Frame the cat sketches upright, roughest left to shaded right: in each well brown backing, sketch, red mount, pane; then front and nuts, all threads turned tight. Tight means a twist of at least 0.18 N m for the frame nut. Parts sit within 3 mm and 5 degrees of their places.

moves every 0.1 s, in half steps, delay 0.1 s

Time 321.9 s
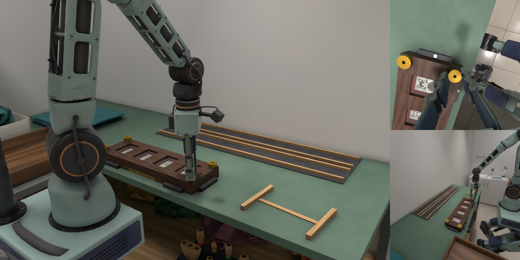C519 R496606475500600500478500403025e452475430

R500500500502604501500
R500500500500604500500
R500500500500602500500
R500500500500602500500
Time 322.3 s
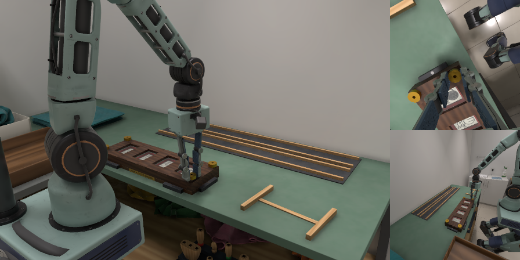C519 R496606475500600500415500447025e452475430

R500500500502602501500
R500500500502602501500
R500500500500598500500
R500500500500564500500
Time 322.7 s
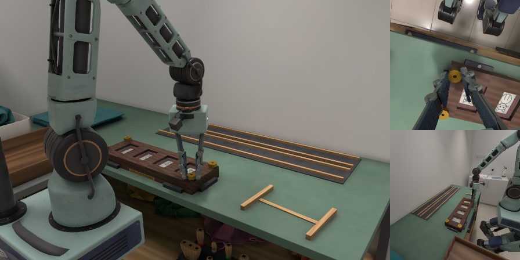C519 R496606475500600500403500522025e451475431

R500500500500530500500
R500500500500514500500
R500500500500510500500
R500500500500510500500
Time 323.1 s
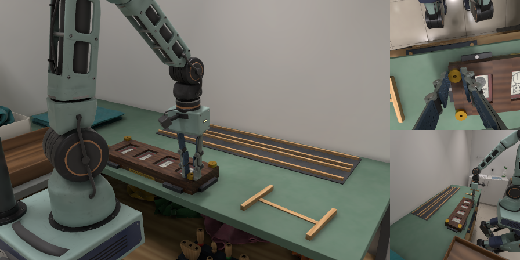C519 R496606475500600500415500552025e451475431

R500500500500510500500
R500500500500510500500
R498502499499510502500
R498502499499510502500e497500507
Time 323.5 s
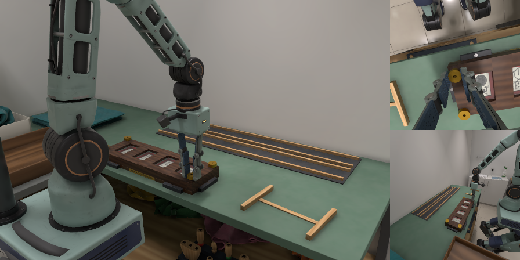C519 R496606475500600500419500559025e451475431

R498502499500510500500e488500512
R500500500500498500513e489500511
R500500500500474500500e496500505
R500500500500446500500
